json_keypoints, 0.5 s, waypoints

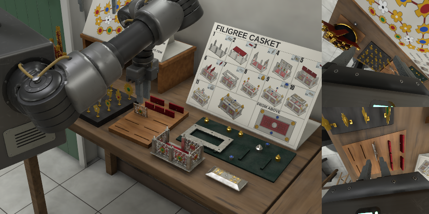R 484 -15 94, 0 0 -100, 96 27 0, 24. L 535 318 288, 0 0 -100, 64 -77 0, 110. Base. Camera -223 -975 788, 54 66 -52, 78 -63 1
{"right": {"points": [484.0, -14.0, 213.7, 462.6, -20.5, 93.8, 505.3, -8.8, 93.7]}, "left": {"points": [535.1, 318.8, 407.5, 576.9, 268.5, 287.8, 493.7, 368.4, 287.3]}, "base": [0.0, 0.0, 0.000]}

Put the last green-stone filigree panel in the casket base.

{"right": {"points": [484.4, 1.5, 197.2, 463.3, -4.4, 77.2, 506.0, 7.3, 77.2]}, "left": {"points": [535.3, 318.7, 407.4, 577.1, 268.3, 287.7, 493.9, 368.2, 287.2]}}
